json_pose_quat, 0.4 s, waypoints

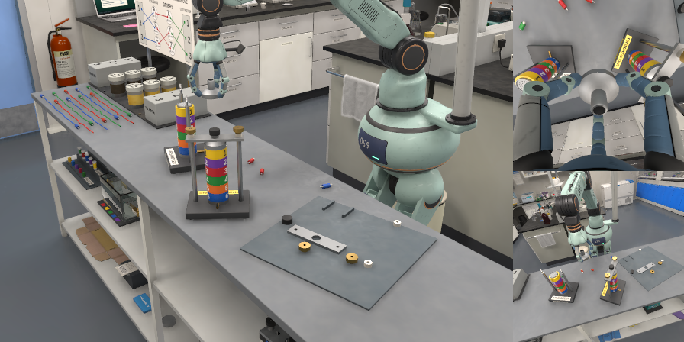R 607 -87 304, 1 0 -100, 65 76 1, 55, tips 0 -35 146, 31 18 146, -31 18 146. Base. Camera 1163 1329 783, -40 -81 -44, -89 45 -2
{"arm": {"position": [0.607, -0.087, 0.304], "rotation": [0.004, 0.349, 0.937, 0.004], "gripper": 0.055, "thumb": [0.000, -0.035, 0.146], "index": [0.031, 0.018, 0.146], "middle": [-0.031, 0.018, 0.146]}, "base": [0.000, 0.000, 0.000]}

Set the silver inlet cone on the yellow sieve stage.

{"arm": {"position": [0.623, -0.230, 0.304], "rotation": [0.006, 0.353, 0.936, 0.000], "gripper": 0.041, "thumb": [0.000, -0.025, 0.144], "index": [0.017, 0.010, 0.142], "middle": [-0.018, 0.010, 0.142]}, "base": [0.000, -0.001, 0.000]}
